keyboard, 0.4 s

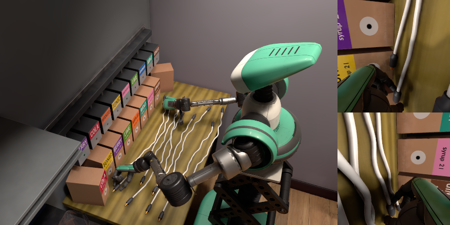R 11 1251 1412, 10 67 73, -99 0 14, 15, tips 15 26 125, 15 68 126, 6 43 74, -10 40 66, -21 39 59. L -239 1249 833, -44 67 -60, 81 0 -59, 15, tips 15 -26 125, 15 -68 126, 6 -43 74, -10 -40 66, -22 -39 60. Base. Camera 1264, 0 68 73, 100 0 0

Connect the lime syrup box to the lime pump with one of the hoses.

R> f1 x15 thumb 0 5 0 index 1 -7 0 L> a1 f3 x15 thumb -1 -6 0 index 1 9 0
